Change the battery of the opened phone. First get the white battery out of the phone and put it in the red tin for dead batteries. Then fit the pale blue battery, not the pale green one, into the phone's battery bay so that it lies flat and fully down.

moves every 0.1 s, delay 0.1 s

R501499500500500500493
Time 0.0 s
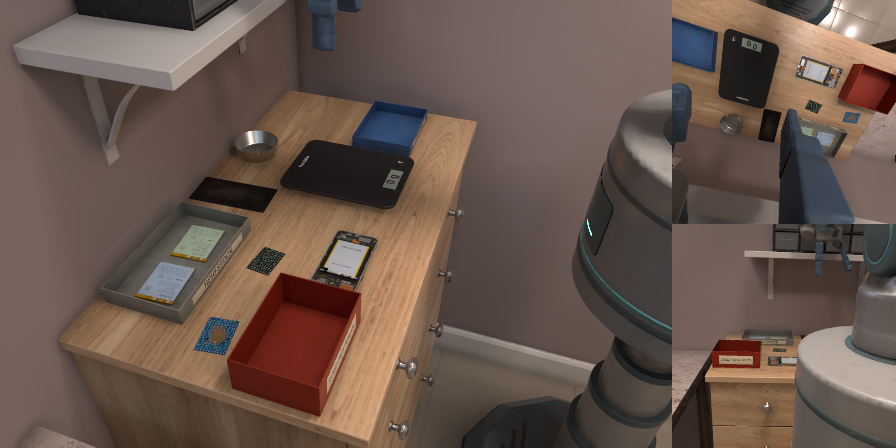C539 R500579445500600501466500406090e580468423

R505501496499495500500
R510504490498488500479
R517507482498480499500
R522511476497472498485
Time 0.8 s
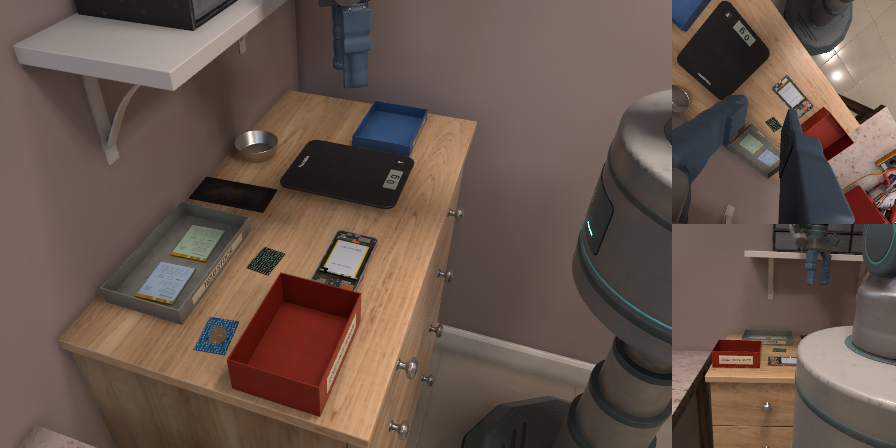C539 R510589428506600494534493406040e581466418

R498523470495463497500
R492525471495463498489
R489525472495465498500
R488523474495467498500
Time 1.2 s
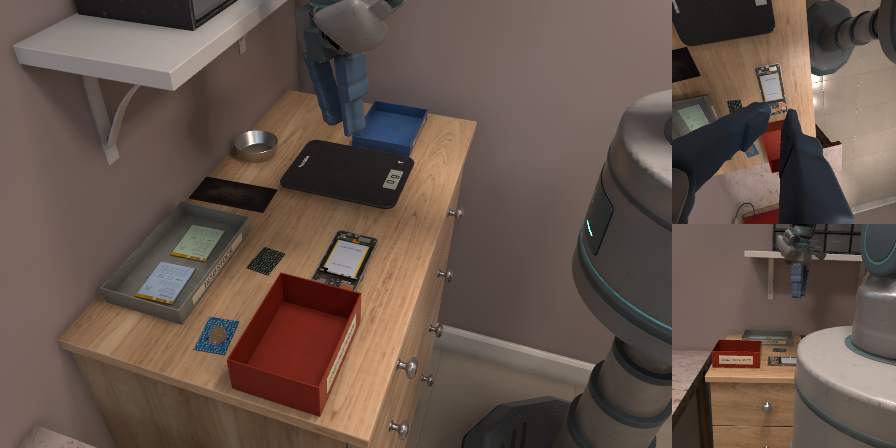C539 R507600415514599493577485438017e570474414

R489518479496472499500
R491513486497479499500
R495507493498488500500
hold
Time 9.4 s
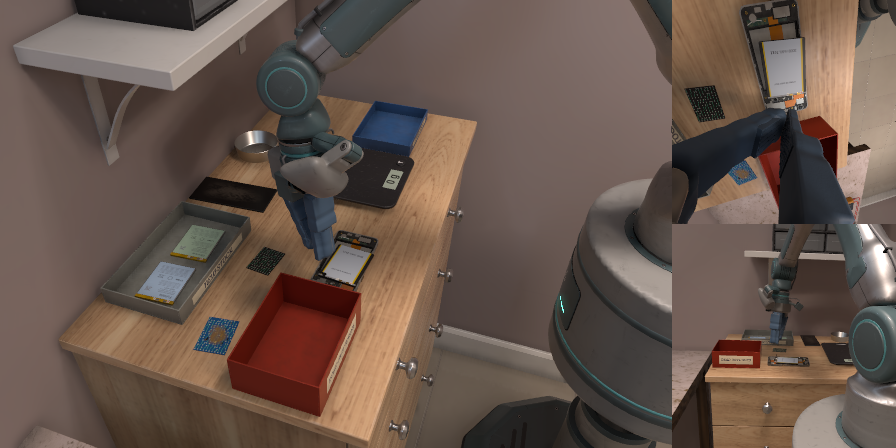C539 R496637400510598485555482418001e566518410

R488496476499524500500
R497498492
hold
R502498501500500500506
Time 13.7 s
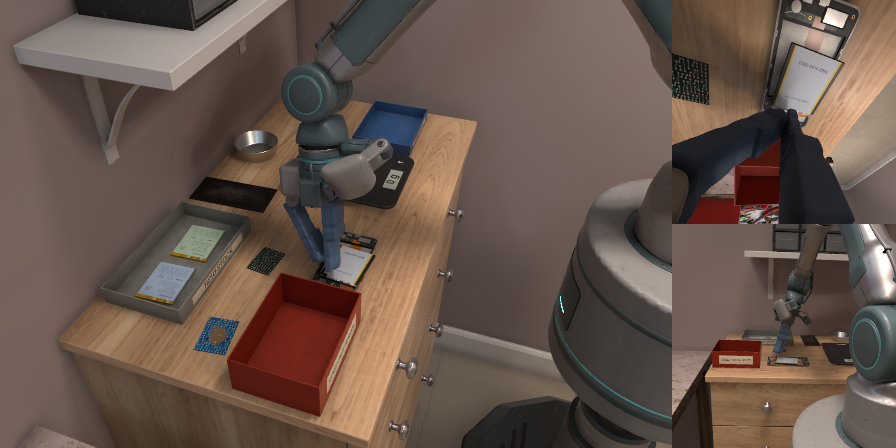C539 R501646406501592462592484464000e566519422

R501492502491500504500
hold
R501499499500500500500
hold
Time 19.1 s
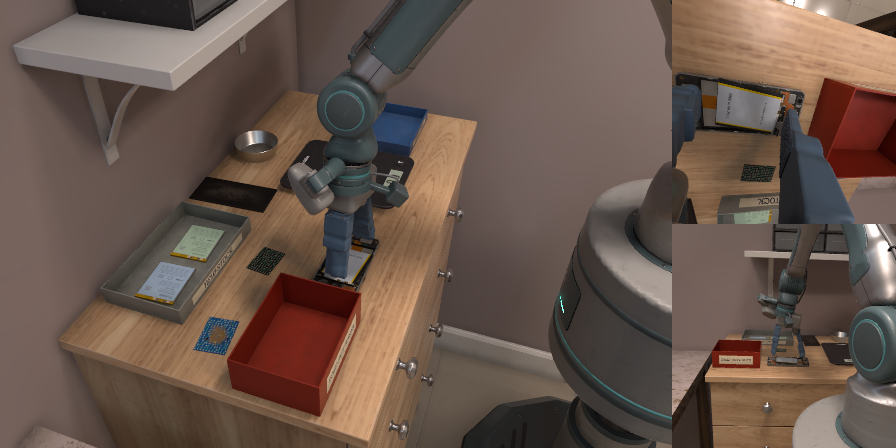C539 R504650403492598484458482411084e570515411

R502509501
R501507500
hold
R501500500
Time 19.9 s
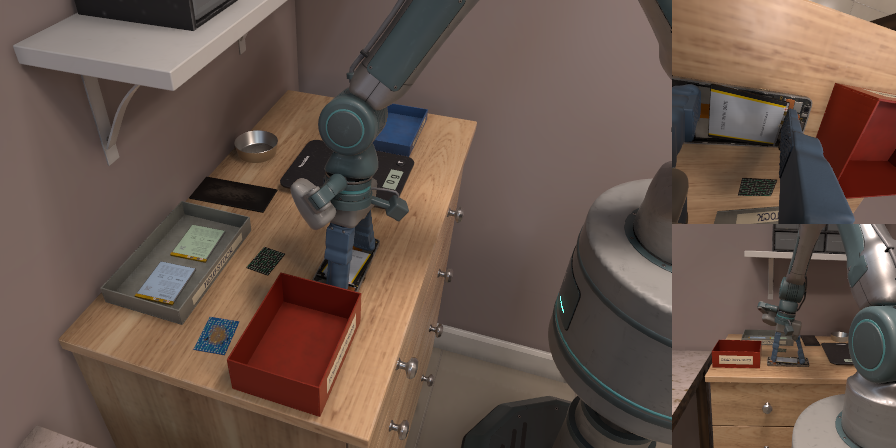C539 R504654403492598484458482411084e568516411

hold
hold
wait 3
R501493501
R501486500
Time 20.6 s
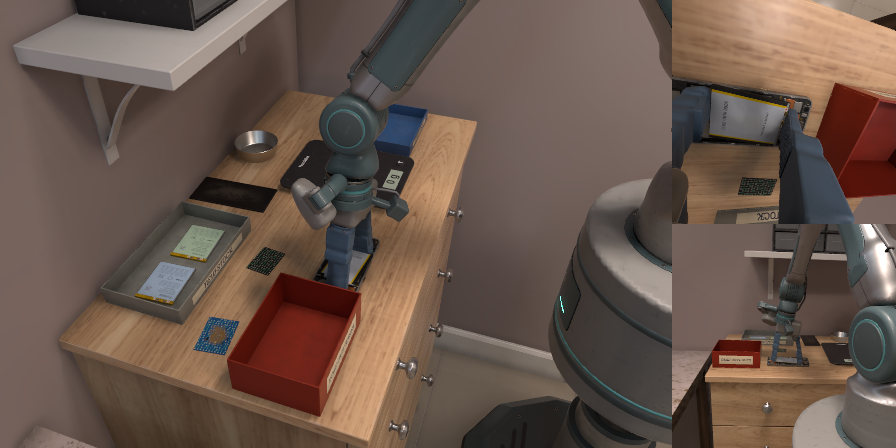C539 R504654403492598484458482411076e569516411

R500475497500499500500
R498468493500498499500
R494466482501497499500
R490471471502497499500
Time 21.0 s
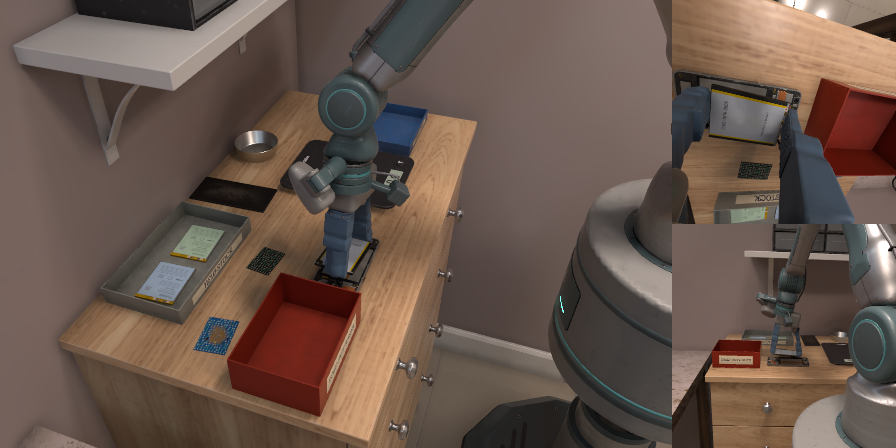C539 R503643401492598484459482410076e575511409

R487482461502497499500
R485491456501497500500
R484497454500497500500
R484497454500498500500
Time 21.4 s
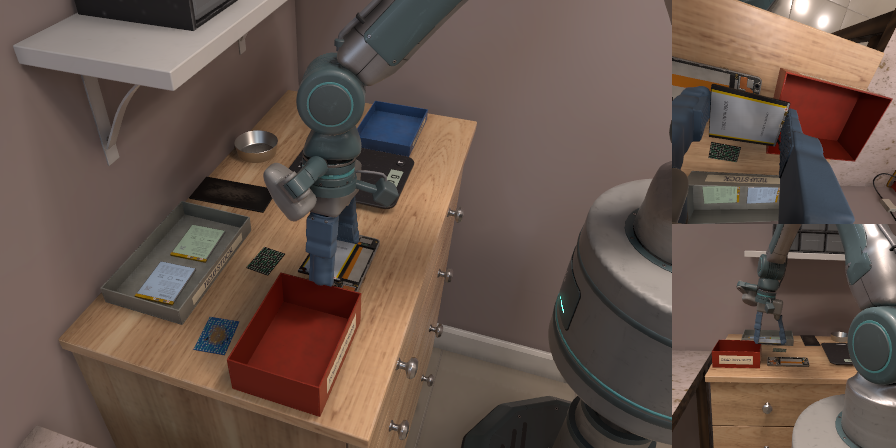C539 R497637383494599487463486408076e572513400

R485498457500498500500
R487500461501498500500
R491503470500498500500
R494503480
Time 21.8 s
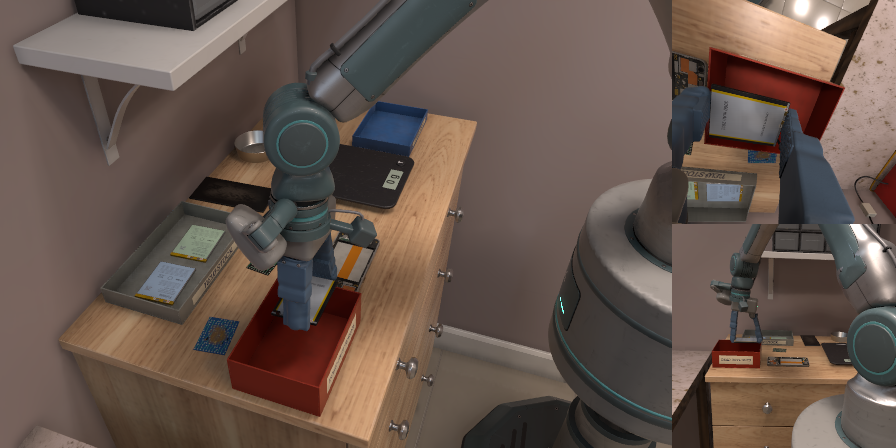C539 R490637365496599488466487407076e568518392

R497501491
hold
hold
R502499501
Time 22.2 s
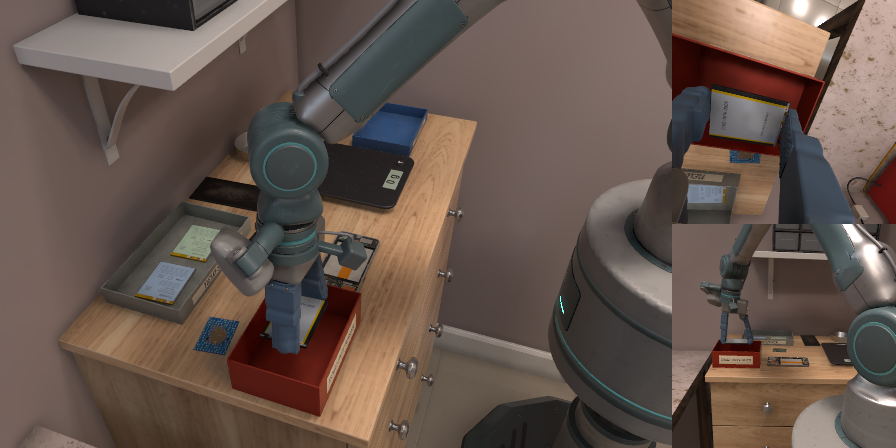C539 R488638361495599487467486407076e567519391

hold
hold
R501507501501500500500
R501517501
R501526501
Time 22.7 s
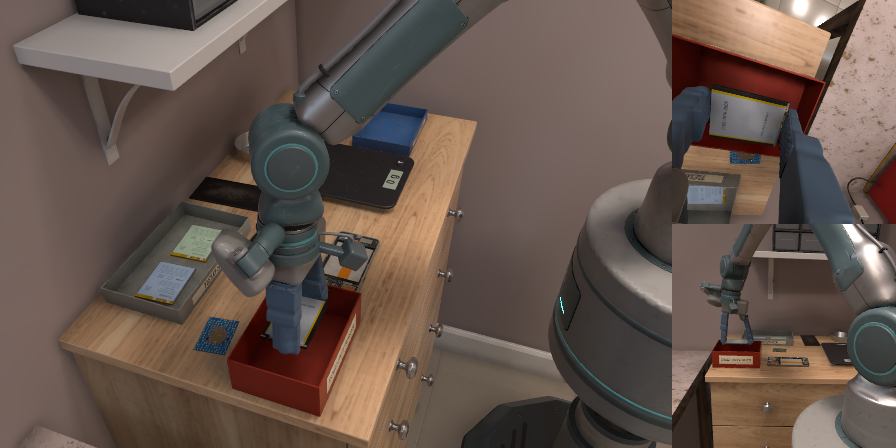C539 R489641362496599488467487407076e565521390

R502529501
R502524501
R502517501
R502510501
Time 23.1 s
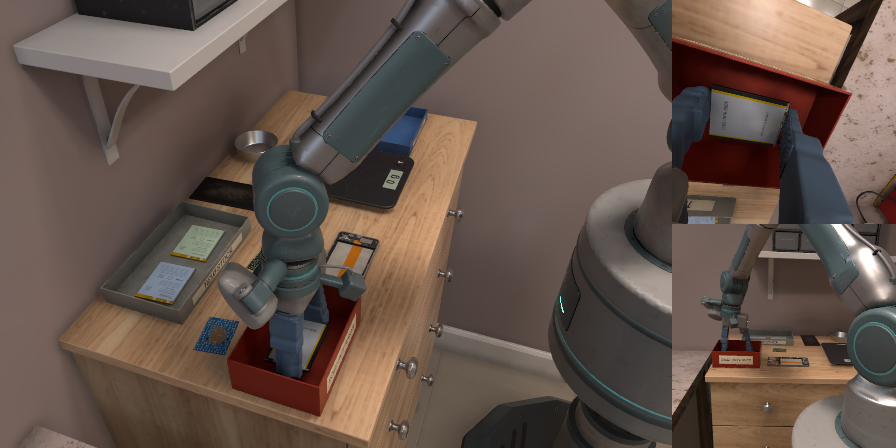C539 R488652362496599488467487407076e560526389

R501507501500500500510
R501503501500500500506
hold
hold
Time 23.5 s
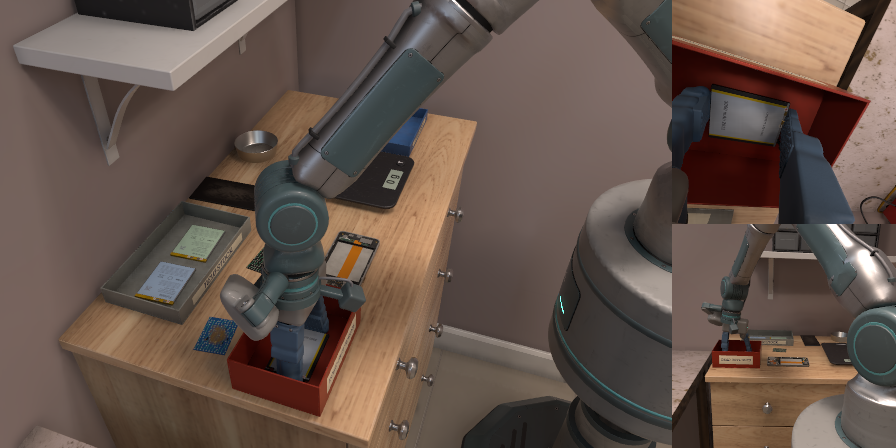C539 R489655362495599488467487407076e559527388

hold
hold
hold
hold
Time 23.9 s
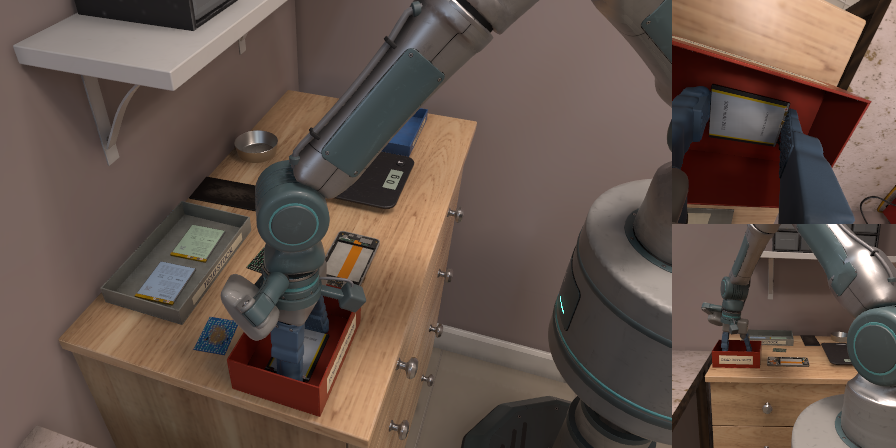C539 R489655362495599488467487407082e559527388

hold
hold
R501489501
R501476501
R499463502500500501500
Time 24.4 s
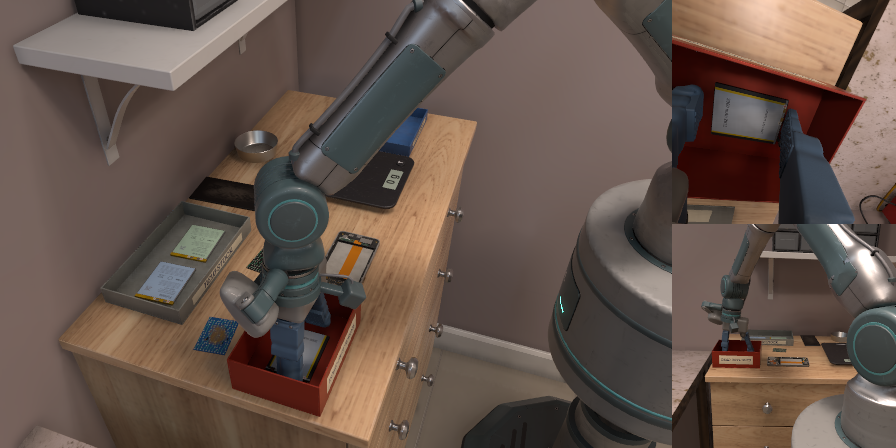C539 R489651362496599488467487407082e561525389

R494458504501500503500
R479467513504500511500
R463481523506499519500
R456494529506499521500
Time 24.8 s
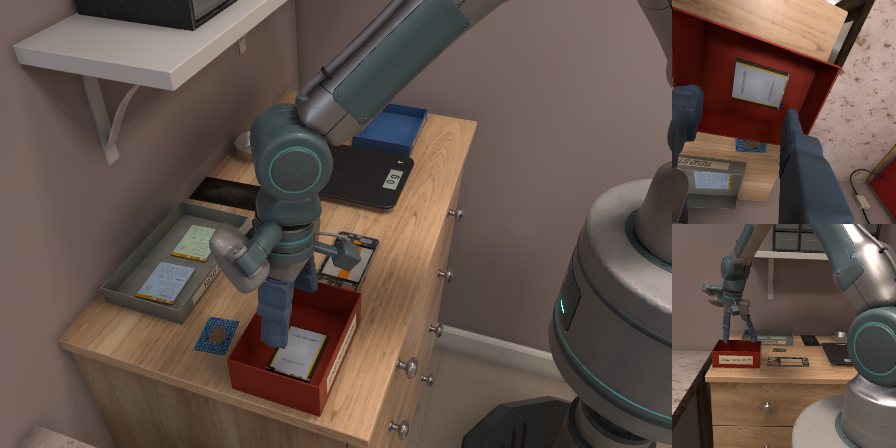C539 R480638367481598493469487406082e567519392

R455501531505500519500
R456508530504500515500
R457511530503500511500
R458511530502500508500
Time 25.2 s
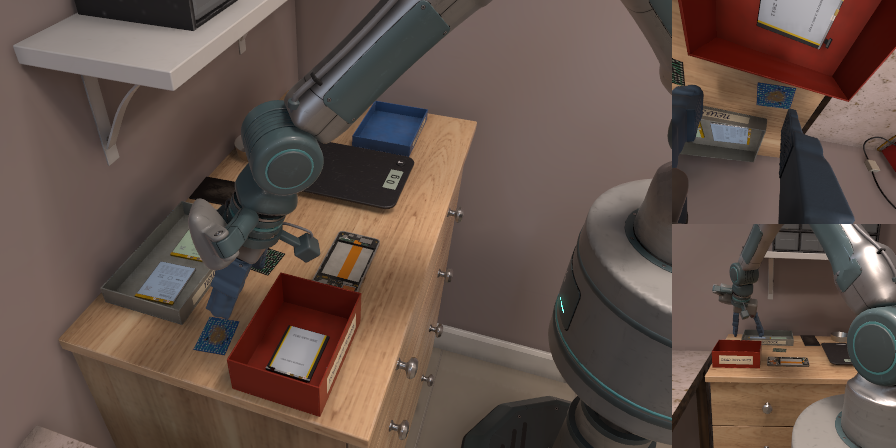C539 R461640380460592498473486405082e561524395

R459509531502500505500
R461506530501500503500
R464504527
R472502522
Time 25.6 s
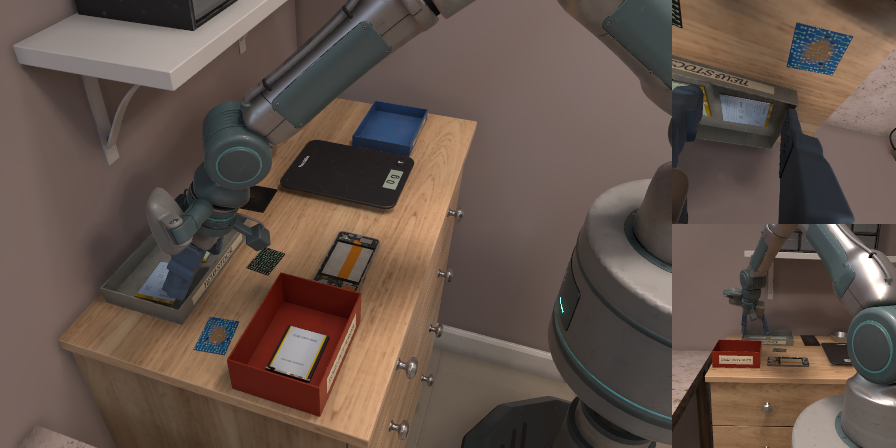C539 R443644392457590499473487405082e552534401

R481501515
R491500508
hold
R501498501
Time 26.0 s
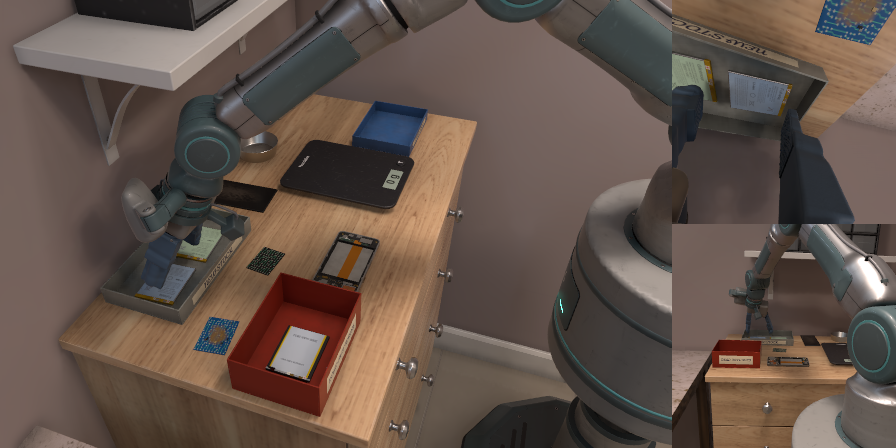C539 R438644396456590500473487405082e548538403

hold
R501500500
R499507499
R498514498
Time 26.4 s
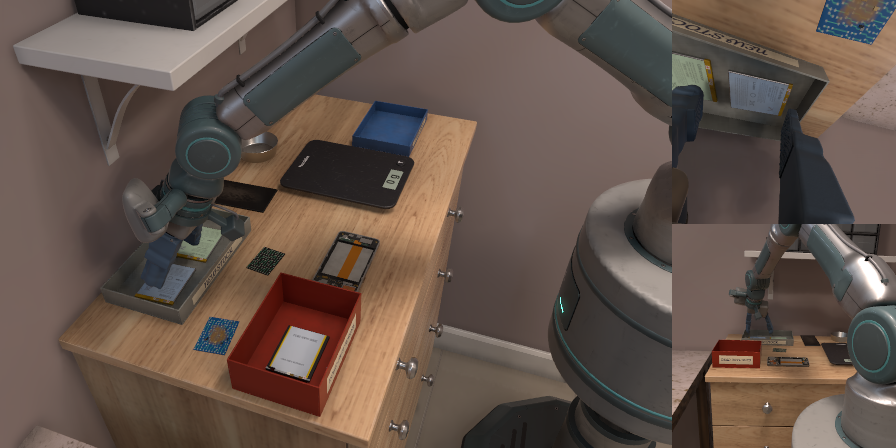C539 R438646396456590500473487405082e548539402

R498516499
R498513499
R498509500
R499507500
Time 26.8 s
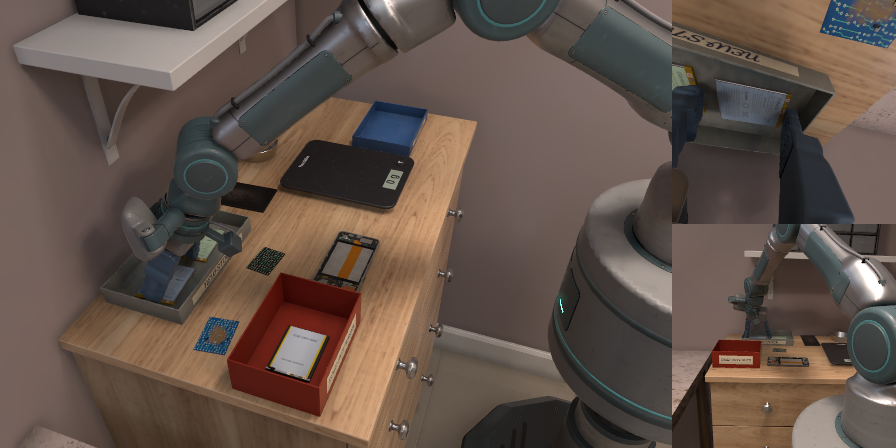C539 R436652395456590500473487405082e545543402

R500503500
hold
hold
R501499500499501500488
hold
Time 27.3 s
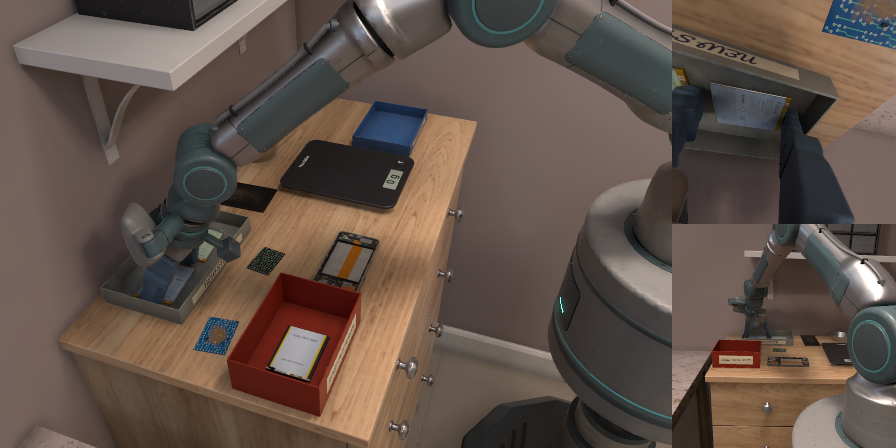C539 R436653395456590500473486405082e545544402

R501499501500500501500
hold
hold
hold
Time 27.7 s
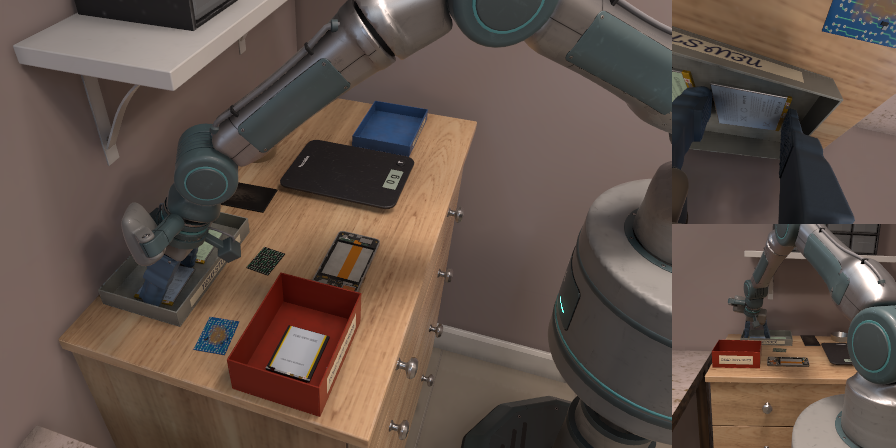C539 R436653395455590500473486405075e545544402

R501499500499500500494
hold
hold
R504493501
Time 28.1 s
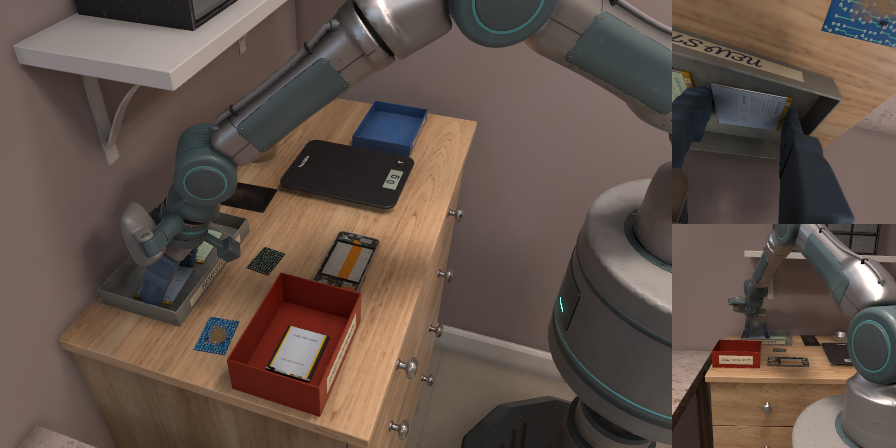C539 R436653395456590500473486405075e545544402

R507486501
R514475503500500500500
R522470505
R536477508500501498500
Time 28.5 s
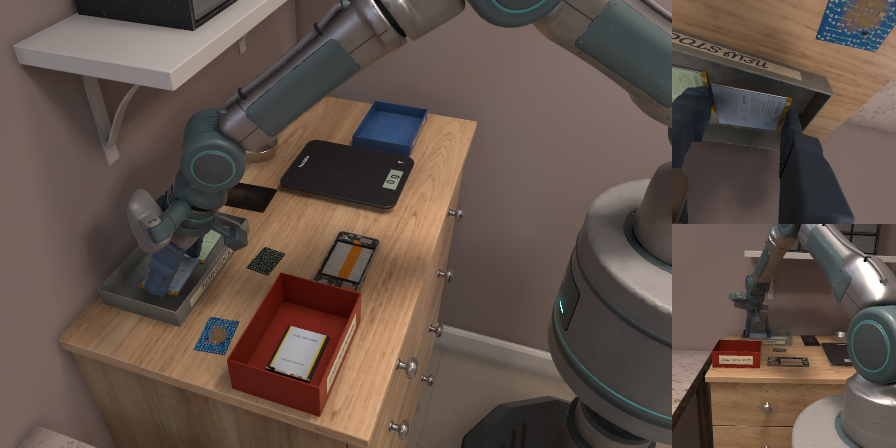C539 R441645396455589499473486405075e550536403

R549490510499502496500
R555498511499502496500
R556501511499502496500
R556503511499502495500
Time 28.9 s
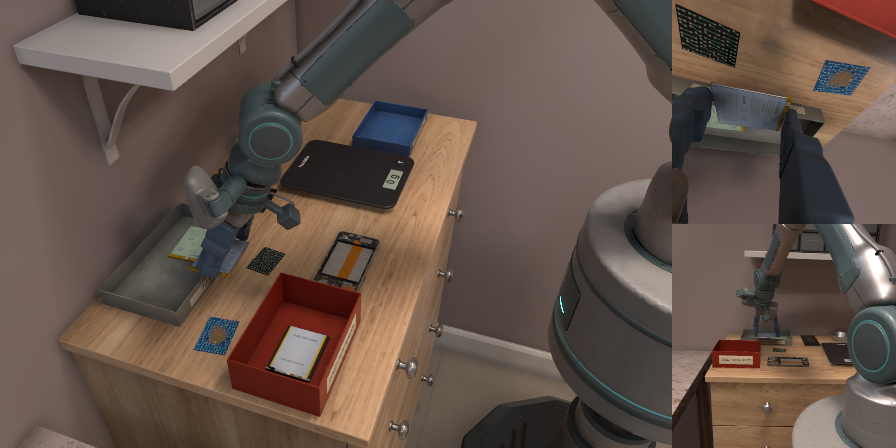C539 R463643400459591499469486406075e561522405

R555505511499502495500
R555506511499502495500
R555507511499502495500
R553507511499502496500
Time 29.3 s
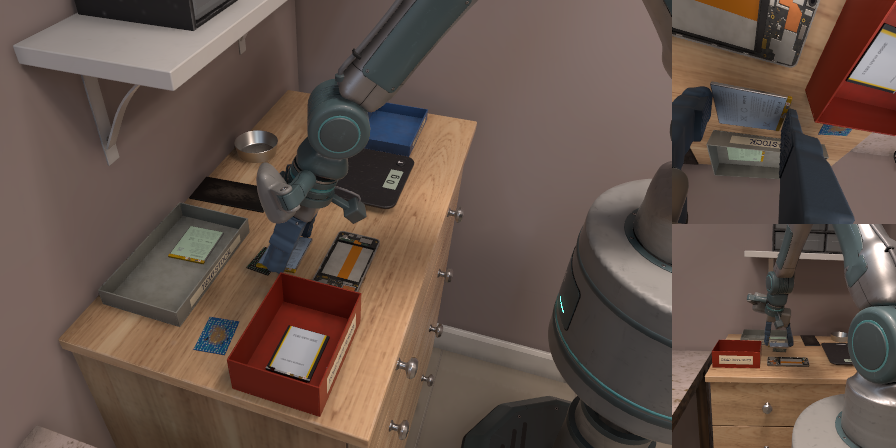C539 R486646405465594499466486407075e571514407

R549506510499501496500
R539505508499501497500
R528503505499501497500
R515501503
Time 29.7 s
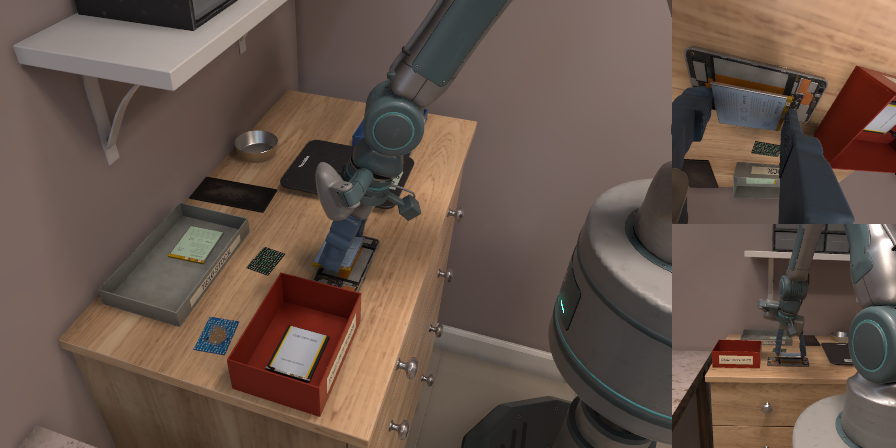C539 R503649408469595498464486408075e577509409

R505500501
hold
hold
R501502500
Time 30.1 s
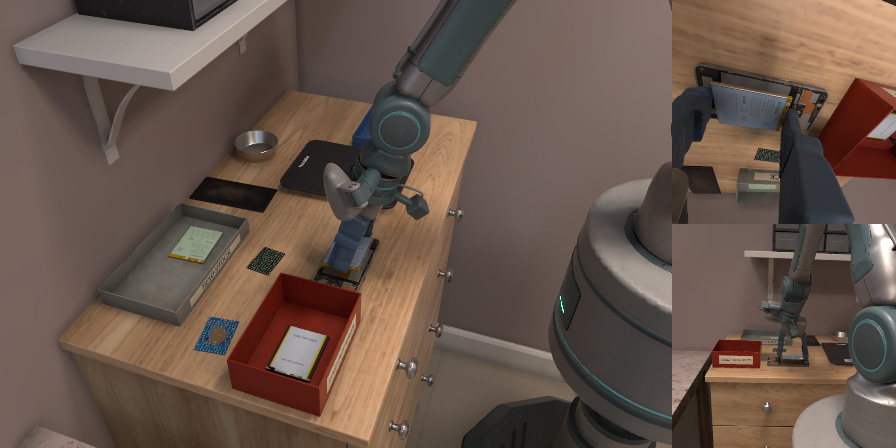C539 R504649408470595498463486408075e577509409

R501505499501500500500
R501506499
R501505500
hold
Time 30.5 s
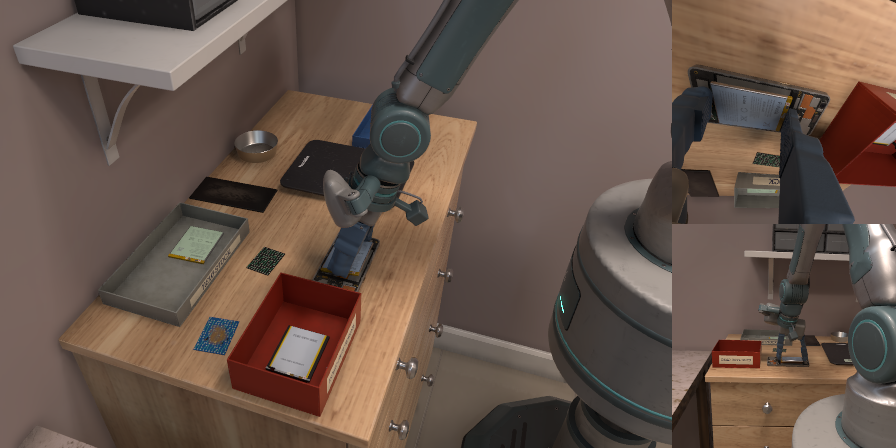C539 R504652408470595498463487408075e575511409

hold
hold
R501499500500500500510
R501499500500500500505
hold
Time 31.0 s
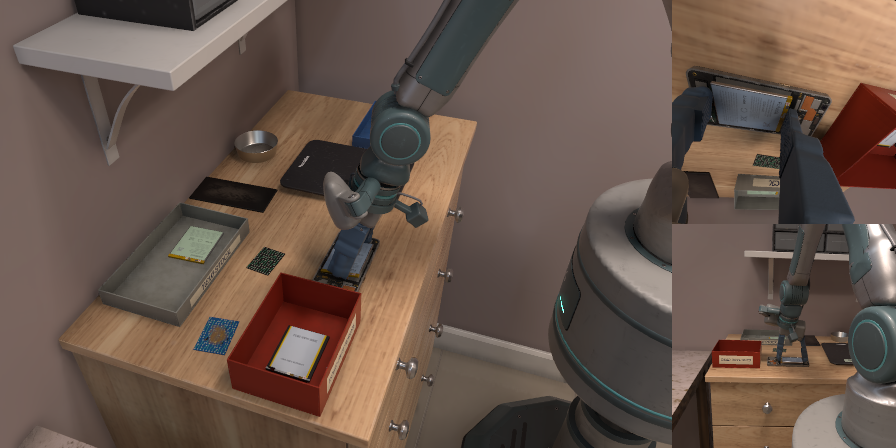C539 R504652408470595498463487408070e575511409

hold
hold
hold
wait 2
R501494505
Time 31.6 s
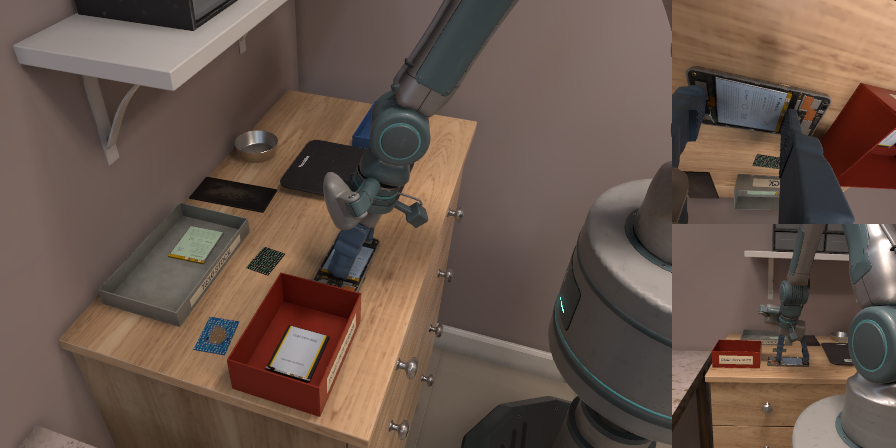C539 R504652408470595498463487408080e575511409

R502490512
R503492521
R503498526
R502504521
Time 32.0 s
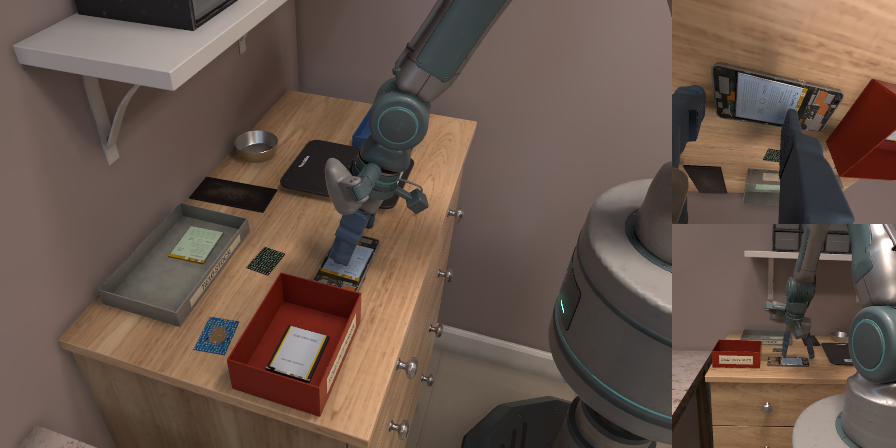C539 R504650416470595498463487408080e577510413

R502506513
R502506506
R502505502
hold
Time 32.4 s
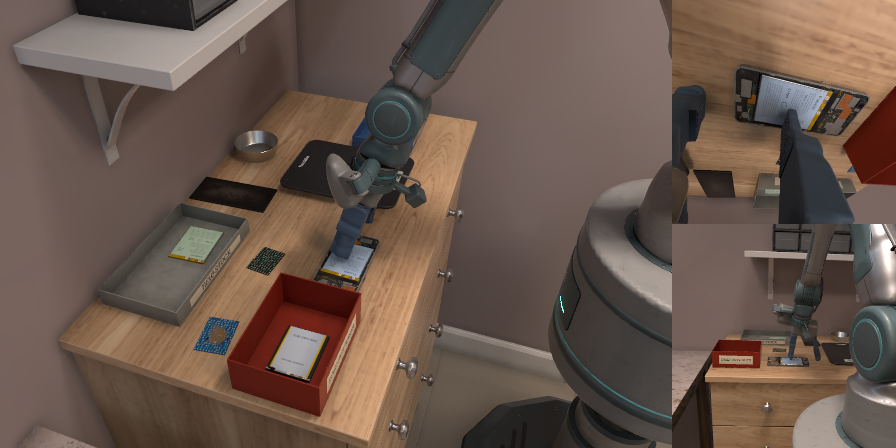C539 R505653419470595498463487408080e575511415

R501500500
R501500500
hold
R501499500500500500503
R501491500500500501503
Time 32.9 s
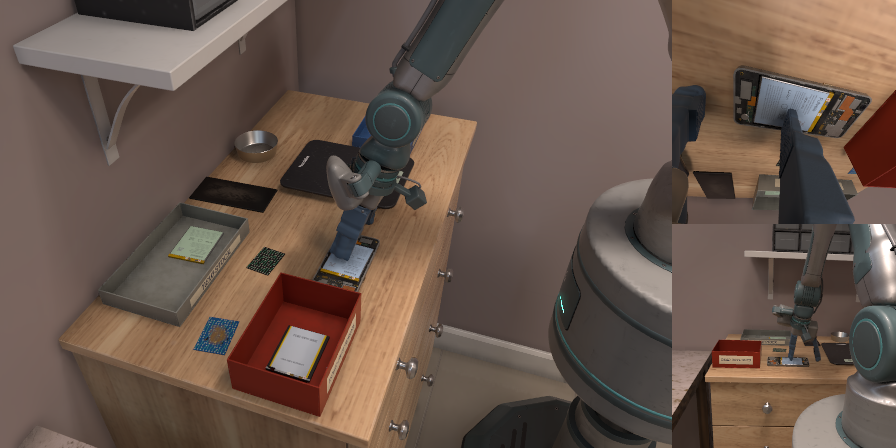C539 R505653419470595498463487408080e575511415

R501482500500500501505
R504471500
R506464500500500500505
R507462500
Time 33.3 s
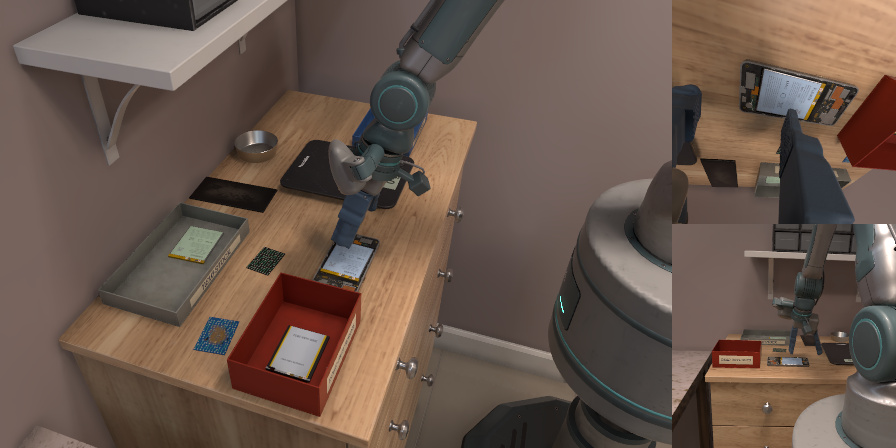C539 R506642419469595499463487408083e583506414

R507464500500500500507
R506472499
R505480499
R502490500
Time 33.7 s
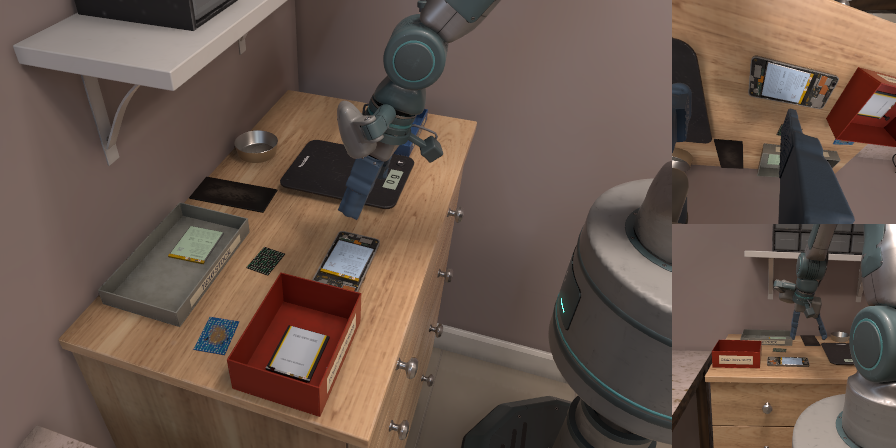C539 R508630419469595499463487408090e594501413

R501496500
hold
hold
hold
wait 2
